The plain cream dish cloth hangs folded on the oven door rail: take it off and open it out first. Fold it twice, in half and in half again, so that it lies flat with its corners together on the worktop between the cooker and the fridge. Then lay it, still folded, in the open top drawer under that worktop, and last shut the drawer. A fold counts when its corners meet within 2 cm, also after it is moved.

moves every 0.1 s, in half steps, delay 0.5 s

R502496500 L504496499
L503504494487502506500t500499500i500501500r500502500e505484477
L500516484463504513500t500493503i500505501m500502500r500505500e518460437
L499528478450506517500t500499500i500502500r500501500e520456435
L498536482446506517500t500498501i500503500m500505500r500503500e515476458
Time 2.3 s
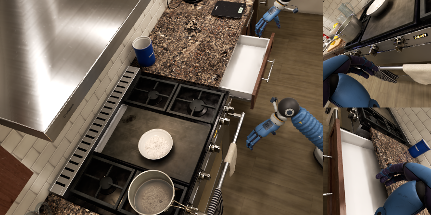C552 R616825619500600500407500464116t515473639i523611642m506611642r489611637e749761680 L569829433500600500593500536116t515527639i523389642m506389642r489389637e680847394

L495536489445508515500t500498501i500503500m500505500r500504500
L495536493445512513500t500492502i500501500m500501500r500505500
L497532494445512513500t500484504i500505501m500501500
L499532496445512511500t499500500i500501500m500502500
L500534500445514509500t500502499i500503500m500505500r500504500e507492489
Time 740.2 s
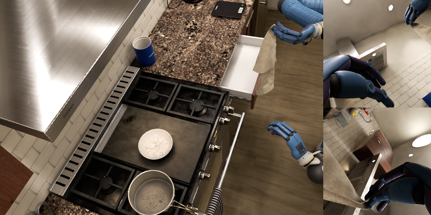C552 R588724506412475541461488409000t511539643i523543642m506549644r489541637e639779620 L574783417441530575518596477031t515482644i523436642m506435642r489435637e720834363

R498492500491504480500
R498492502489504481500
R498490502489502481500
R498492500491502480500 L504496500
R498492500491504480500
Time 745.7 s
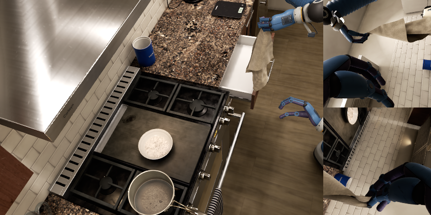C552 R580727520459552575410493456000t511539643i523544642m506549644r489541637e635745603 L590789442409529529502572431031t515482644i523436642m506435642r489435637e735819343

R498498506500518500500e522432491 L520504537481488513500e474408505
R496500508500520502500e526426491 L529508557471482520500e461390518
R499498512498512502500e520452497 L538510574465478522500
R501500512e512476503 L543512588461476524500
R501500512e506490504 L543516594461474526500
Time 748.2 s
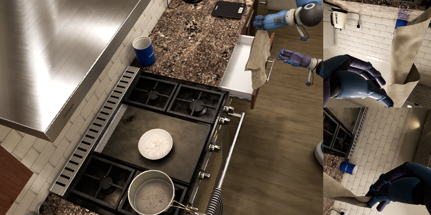C552 R578729524474552581404493474000t511540643i523544642m506549644r489541637e646718605 L610792526423444469547484413028t515479645i523437642m506437642r489437637e675749419

hold
R502496502 L502498502
R502496502
hold
hold
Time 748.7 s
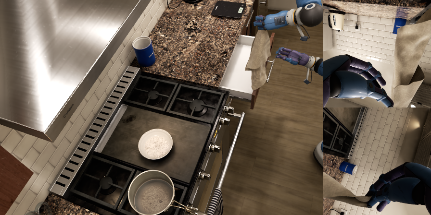C552 R578728524474552581404493474000t511540643i523544642m506549644r489541637e646718604 L609791528425442469549483414027t515480644i523437642m506437642r489437637e675745426

hold
hold
hold
hold
R504496498
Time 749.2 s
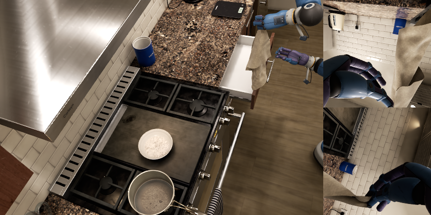C552 R578728525474552581404493474000t511540643i523544642m506549644r489541637e646718605 L609791528425442469549483414027t515480644i523437642m506437642r489437637e675745426

hold
hold
hold
hold
hold
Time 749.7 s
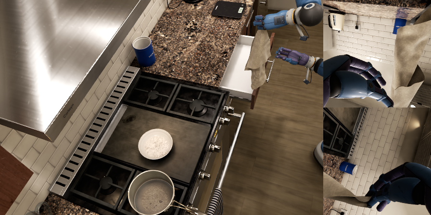C552 R578728525474552581404493474000t511540643i523544642m506549644r489541637e646718605 L609791528425442469549483414027t515480644i523437642m506437642r489437637e675745426

hold
hold
hold
hold
hold
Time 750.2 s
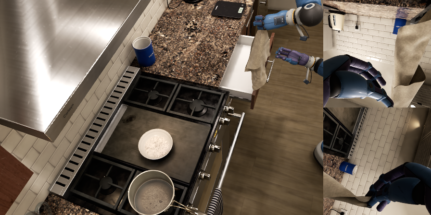C552 R578728525474552581404493474000t511540643i523544642m506549644r489541637e646718605 L609791528425442469549483414027t515480644i523437642m506437642r489437637e675745426

hold
hold
hold
hold
hold
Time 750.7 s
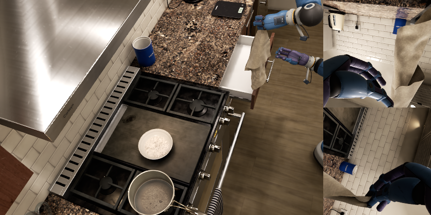C552 R578728525474552581404493474000t511540643i523544642m506549644r489541637e646718605 L609791528425442469549483414027t515480644i523437642m506437642r489437637e675745426

hold
hold
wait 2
L486490497504508494500t500499500i500501500m500501500r500501500e501514478
L468484496505516490500t500497500r500503500e504526452
L462482492505518490500t500490500i499505498m500502499e505536442
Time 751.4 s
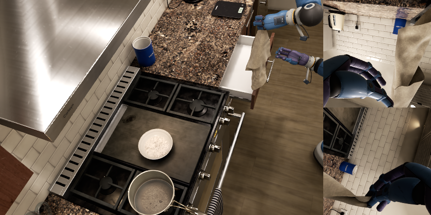C552 R578728525474552581404493474000t511540643i523544642m506549644r489541637e646718605 L609791528425442469549483414027t515480644i523437642m506437642r489437637e675745426

L464482492504516492500t500498500i500502500m500502500e505542446
L472484495502510496500t500494500i500503500m500502500e502538464
L480482495t500503500i500499501m500501501e501526480
L482482495e501510488
L484486495
L484484495
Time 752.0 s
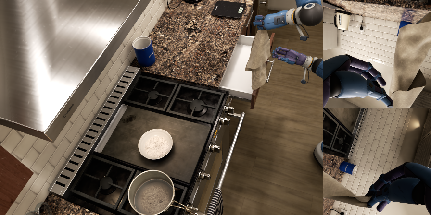C552 R578728525474552581404493474000t511540643i523544642m506549644r489541637e646718605 L604790528420447473542483411024t515478644i523438642m506438642r489439637e676749417

L482482493t500501500
L482482491
L484484493
L492490494
L500494498
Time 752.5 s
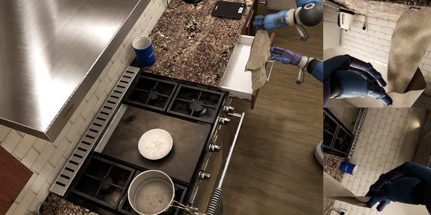C552 R578729525474552581404493474000t511540643i523544642m506549644r489541637e646718605 L596787527417449477536483408020t515476645i523440642m506440642r489440637e677754411

hold
hold
hold
hold
L504496498
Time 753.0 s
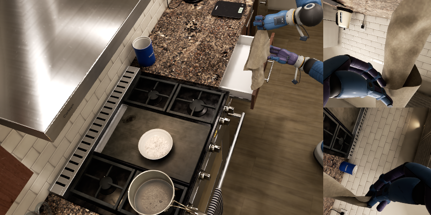C552 R578728525474552581404493474000t511540643i523544642m506549644r489541637e646718605 L591784525417449477536483408021t515476645i523440642m506440642r489440637e677752410

L506494498
hold
hold
hold
hold
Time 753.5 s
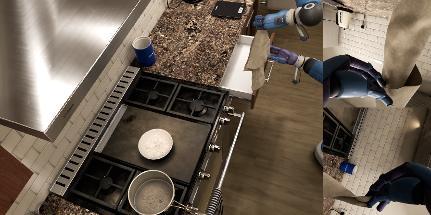C552 R578728525474552581404493474000t511540643i523544642m506549644r489541637e646718605 L591783525417449477536483408021t515476645i523440642m506440642r489440637e677752410

hold
Lm500501500r500501500
Lt500497500i500504501m500504500r500504500
Lt500493500i500503499m500502499r500505500
Lt500500499i500501500m500501500r500501500
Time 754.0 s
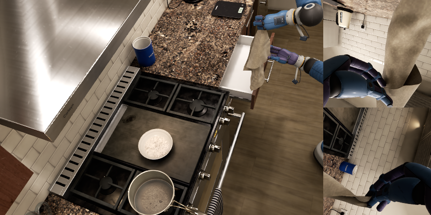C552 R578728525474552581404493474000t511540643i523544642m506549644r489541637e646718605 L591783525417449477536483408021t515476645i523440642m506440642r489440637e677752410

Lt500499500i500501500m500501500r501500500
Lt500493500i500505499m500503499r500503500
Lt501483499i499510497m500505498r500506500
L502494500t502475497i498513495m500507497r500506500
Lt501479497i498511496m500508498r500506500
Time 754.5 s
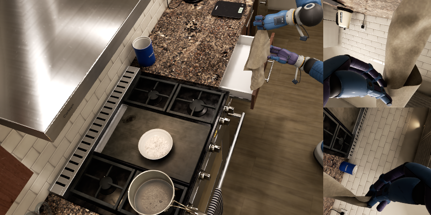C552 R578728525474552581404493474000t511540643i523544642m506549644r489541637e646718605 L591783525417449477536483408014t515472645i523443642m506443642r489444637e677752410

L504494500t501480497i498512496m500508498r500505500
Lt502480497
L504496500t502479496m499507498r500502500
Li498512496
Lm500507498r500501500
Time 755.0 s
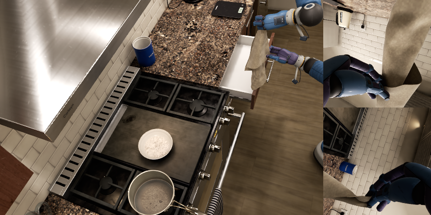C552 R578728525474552581404493474000t511540643i523544642m506549644r489541637e646718605 L591783525417449477536483408000t515463644i522449640m506447641r490448637e677752410

Lt502477496i498512495m500508497r500502500
Lt502476496i498512495m500508497
Li498513495r500502500
Lt502475496m500508497
hold
